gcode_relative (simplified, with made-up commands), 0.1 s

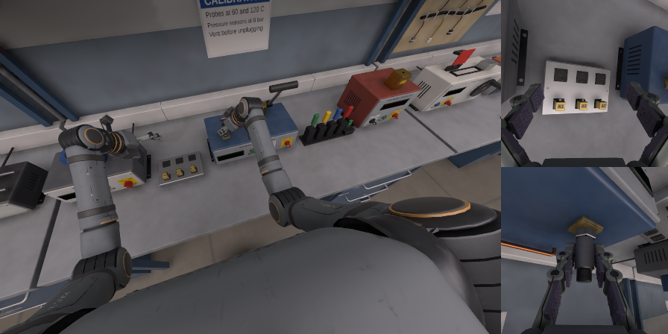R 654 -67 161, 50 38 -78, -62 79 -1, 25. L 622 228 188, 49 -31 -82, 10 -91 40, 106. Camera 118 -20 697, 50 -16 -85, -30 -95 0

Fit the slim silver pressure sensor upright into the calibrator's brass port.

T1 G91 G1 X-0.4 Y0.0 Z-3.1 A0.0 B0.0 C0.0 S0.0
